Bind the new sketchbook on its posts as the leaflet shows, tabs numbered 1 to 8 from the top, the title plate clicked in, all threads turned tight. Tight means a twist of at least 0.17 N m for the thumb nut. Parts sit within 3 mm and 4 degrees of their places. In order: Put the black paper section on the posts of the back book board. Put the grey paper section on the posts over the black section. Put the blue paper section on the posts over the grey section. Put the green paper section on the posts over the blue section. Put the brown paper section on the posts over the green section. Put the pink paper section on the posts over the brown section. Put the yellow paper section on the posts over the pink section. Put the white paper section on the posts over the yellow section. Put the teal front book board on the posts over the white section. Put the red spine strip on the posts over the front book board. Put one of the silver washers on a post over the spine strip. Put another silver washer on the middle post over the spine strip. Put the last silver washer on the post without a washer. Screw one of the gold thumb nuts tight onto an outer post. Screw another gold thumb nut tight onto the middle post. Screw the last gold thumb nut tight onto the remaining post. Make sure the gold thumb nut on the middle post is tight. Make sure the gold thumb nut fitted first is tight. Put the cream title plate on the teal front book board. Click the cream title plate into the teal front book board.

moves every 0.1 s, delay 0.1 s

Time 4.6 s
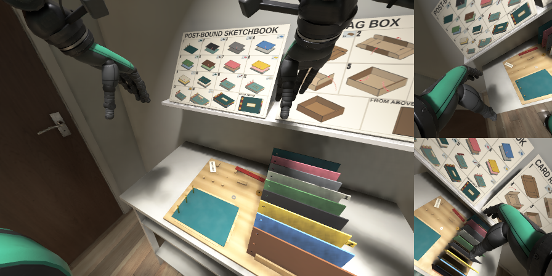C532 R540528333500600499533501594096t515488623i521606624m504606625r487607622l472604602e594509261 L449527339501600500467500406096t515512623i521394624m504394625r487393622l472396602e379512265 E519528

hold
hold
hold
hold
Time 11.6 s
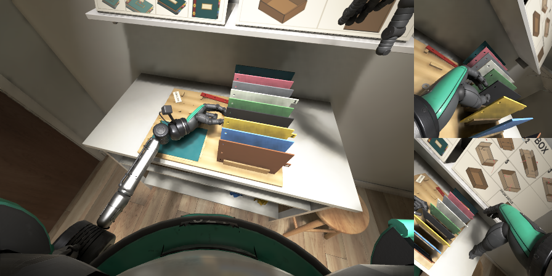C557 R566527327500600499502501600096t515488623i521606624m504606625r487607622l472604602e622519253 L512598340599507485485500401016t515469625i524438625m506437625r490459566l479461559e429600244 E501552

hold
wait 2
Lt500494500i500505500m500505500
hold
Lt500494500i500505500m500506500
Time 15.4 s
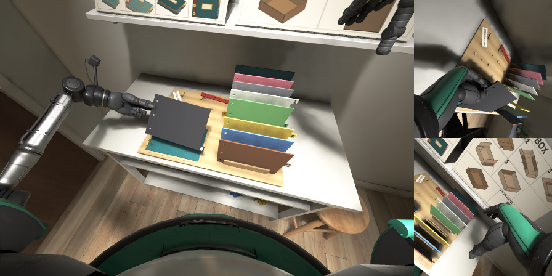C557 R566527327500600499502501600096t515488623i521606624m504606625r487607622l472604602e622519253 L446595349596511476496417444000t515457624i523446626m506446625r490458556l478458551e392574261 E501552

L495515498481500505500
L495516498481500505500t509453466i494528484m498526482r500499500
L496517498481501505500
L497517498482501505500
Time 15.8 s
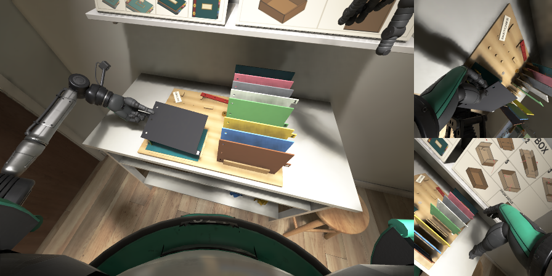C557 R566527327500600499502501600096t515488623i521606624m504606625r487607622l472604602e622519253 L443602348596510473502405469000t515457624i523446626m506446625r490458556l478458551e394572268 E501552

L498516499483500504500
L499514500486500504500
L500509500491500503500
L501505500495500501500
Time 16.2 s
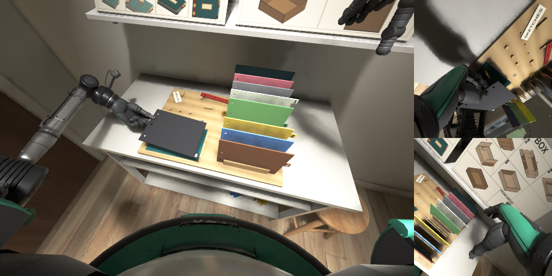C557 R566527327500600499502501600096t515488623i521606624m504606625r487607622l472604602e622519253 L443609347595509471507401492000t515458624i523446626m506446625r490457556l478458551e398571274 E501552

L500502500
hold
hold
hold
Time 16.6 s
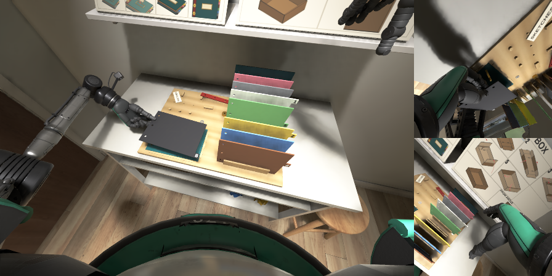C557 R566527327500600499502501600096t515488623i521606624m504606625r487607622l472604602e622519253 L443609347595509471507400494000t515458624i523446626m506446625r490457556l478458551e399571275 E501552

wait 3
L500501500499499500500
L500503500499498500500
L500506499499497500500
L499507499499495501500
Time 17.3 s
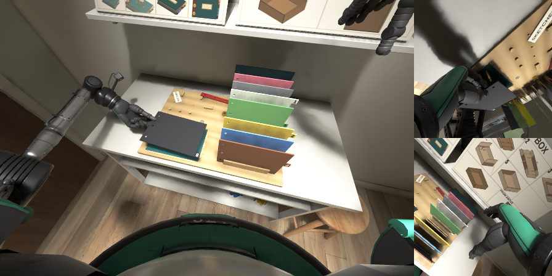C557 R566527327500600499502501600096t515488623i521606624m504606625r487607622l472604602e622519253 L443611347596509473508400495000t515458624i523446626m506446625r490457556l478458551e399572274 E501552

L499507500
L500506500500497500500
L500506500
L500505500
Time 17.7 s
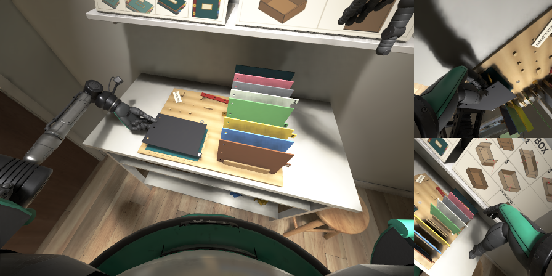C557 R566527327500600499502501600096t515488623i521606624m504606625r487607622l472604602e622519253 L443614348597510478509400496000t515458624i523446626m506446625r490457556l478458551e399573272 E501552

hold
hold
hold
hold
hold
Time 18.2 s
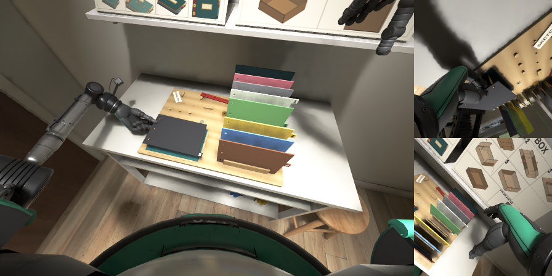C557 R566527327500600499502501600096t515488623i521606624m504606625r487607622l472604602e622519253 L443615348597510478509400496000t515458624i523446626m506446625r490457556l478458551e399573272 E501552

L500499499
hold
hold
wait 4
L500500500500500503500
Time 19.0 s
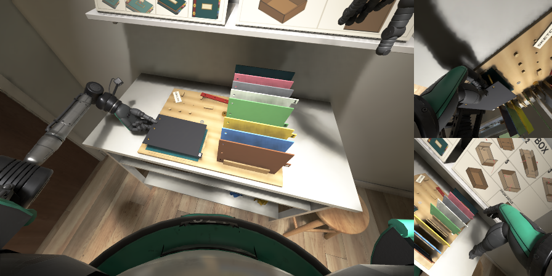C557 R566527327500600499502501600096t515488623i521606624m504606625r487607622l472604602e622519253 L443614348597510478509400496000t515458624i523446626m506446625r490457556l478458551e399573272 E501552

L500500500501500506500
L501501499503500511500
L501502499504500515500
L501502499504500518500t508453467i493528484
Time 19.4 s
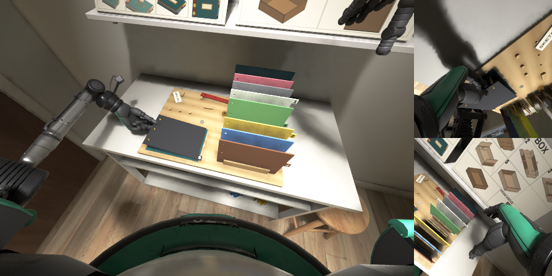C557 R566527327500600499502501600096t515488623i521606624m504606625r487607622l472604602e622519253 L443616347594525478524403493000t515458624i523446626m506446625r490457556l478458551e396572271 E501552

L501502499504500518500
L501502499505500518500
L501502499505500517500
L501502499504500514500e495494501
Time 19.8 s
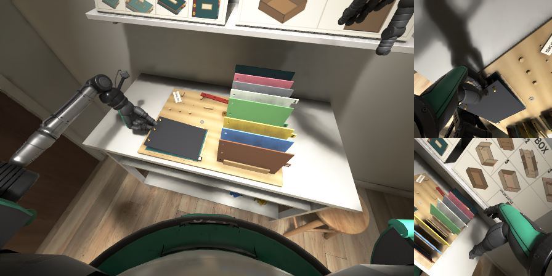C557 R566527327500600499502501600096t515488623i521606624m504606625r487607622l472604602e622519253 L443618347585550480548413487000t515457624i524445626m506446626r490457556l478458551e394570270 E501552

L501502500502500509500
L501501500501500505500
Lt508455468i492529483m498528481
hold
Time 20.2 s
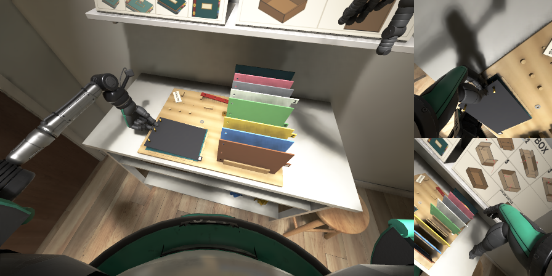C557 R566527327500600499502501600096t515488623i521606624m504606625r487607622l472604602e622519253 L443618347580557481555418486000t515457624i524445626m506445626r490457556l478458551e393569270 E501552

hold
L499499500t503475488i496516493m499515492
L498499500t500501500i500501500m500501500
L496498500t500501500i500499500m499499500
L493498501t500501500i500499500
